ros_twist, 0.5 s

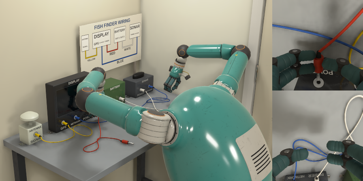R 483 -451 85, 23 11 -97, -6 99 10, 27, tips 0 -23 129, 12 22 130, -12 22 130. L 632 -21 38, 18 -9 -98, 2 100 -9, 9, tips 0 15 129, 12 -11 131, -12 -11 131. Base. Camera -684 1293 869, 59 -73 -35, -77 -63 1

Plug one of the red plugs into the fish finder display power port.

right_twist: {linear: {x: 0.000, y: 0.000, z: 0.000}, angular: {x: 0.00, y: 0.00, z: 0.00}}
right_gripper: {position: 0.028}
right_thumb: {thumb_x: 0.000, thumb_y: 0.000, thumb_z: 0.000}
right_index: {index_x: 0.000, index_y: 0.000, index_z: 0.000}
right_middle: {middle_x: 0.000, middle_y: 0.000, middle_z: 0.000}
left_twist: {linear: {x: 0.012, y: 0.001, z: -0.002}, angular: {x: 0.00, y: 0.00, z: 0.00}}
left_gripper: {position: 0.000}
left_thumb: {thumb_x: 0.000, thumb_y: 0.000, thumb_z: 0.000}
left_index: {index_x: 0.000, index_y: 0.000, index_z: 0.000}
left_middle: {middle_x: 0.000, middle_y: 0.000, middle_z: 0.000}
cmd_vel: {linear: {x: 0.000, y: 0.000}, angular: {z: 0.000}}
